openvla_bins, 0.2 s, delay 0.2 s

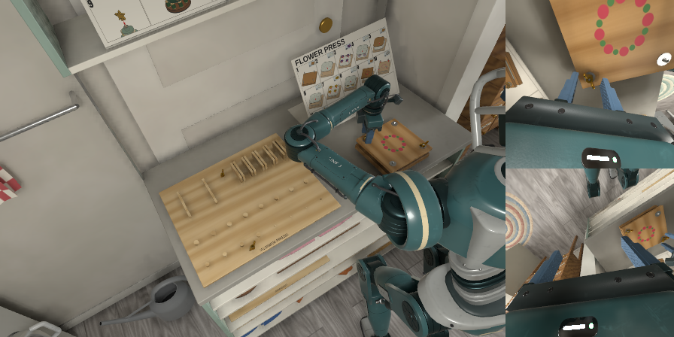R 718 -202 880, 12 60 79, -98 20 0, 110. L 396 -116 1175, 13 60 79, 2 79 -61, 41. Base. Camera 980, -12 -60 -79

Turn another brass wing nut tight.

128 128 128 128 128 128 255 128 128 128 117 73 56 96 128 128 128
